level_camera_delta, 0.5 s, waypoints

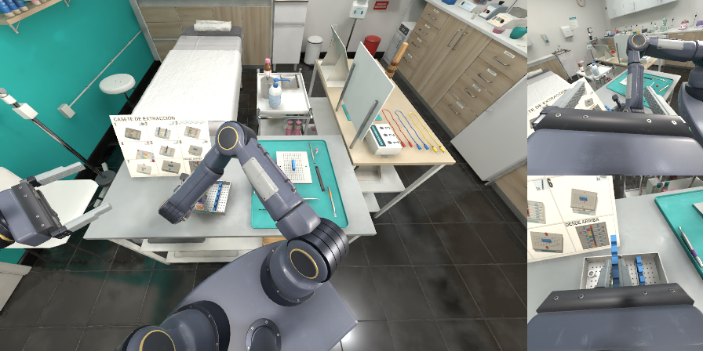R -273 689 433, 7 58 81, 100 -1 -8, 11. L -379 351 212, 68 16 71, 66 27 -70, 110. Base. Head -32 55. Camera 787, 0 82 57, 100 0 0

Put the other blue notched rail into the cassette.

R463529484500501501489 L500500500500500500500 B500500500
